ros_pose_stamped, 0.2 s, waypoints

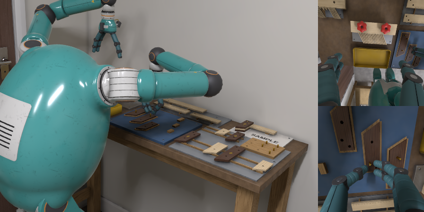R 427 -76 37, -3 5 -100, 2 100 5, 12, tips 0 -15 145, 12 14 147, -12 13 146. L 439 198 237, 0 0 -100, 0 -100 0, 126, tips 0 75 145, 12 -74 147, -12 -74 147. Base. Camera -848 -1065 640, 75 56 -34, 61 -79 5
right_pose: {position: {x: 0.4269, y: -0.0764, z: 0.0371}, orientation: {x: -0.010, y: -0.999, z: -0.026, w: 0.015}}
right_gripper: {position: 0.0115}
right_thumb: {thumb_x: 0.0000, thumb_y: -0.0150, thumb_z: 0.1452}
right_index: {index_x: 0.0115, index_y: 0.0138, index_z: 0.1467}
right_middle: {middle_x: -0.0115, middle_y: 0.0134, middle_z: 0.1463}
left_pose: {position: {x: 0.4387, y: 0.1981, z: 0.2369}, orientation: {x: -1.000, y: 0.000, z: 0.000, w: 0.002}}
left_gripper: {position: 0.1261}
left_thumb: {thumb_x: 0.0000, thumb_y: 0.0751, thumb_z: 0.1454}
left_index: {index_x: 0.0115, index_y: -0.0740, index_z: 0.1466}
left_middle: {middle_x: -0.0115, middle_y: -0.0740, middle_z: 0.1466}
base: {forward: 0.0000, left: 0.0000, turn_left: 0.000}

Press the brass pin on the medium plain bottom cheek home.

right_pose: {position: {x: 0.4241, y: -0.0695, z: 0.0434}, orientation: {x: -0.010, y: -1.000, z: -0.009, w: 0.010}}
right_gripper: {position: 0.0119}
right_thumb: {thumb_x: 0.0000, thumb_y: -0.0145, thumb_z: 0.1452}
right_index: {index_x: 0.0115, index_y: 0.0135, index_z: 0.1463}
right_middle: {middle_x: -0.0115, middle_y: 0.0129, middle_z: 0.1462}
left_pose: {position: {x: 0.4386, y: 0.1980, z: 0.2369}, orientation: {x: -1.000, y: 0.000, z: 0.000, w: 0.002}}
base: {forward: 0.0000, left: -0.0001, turn_left: 0.000}
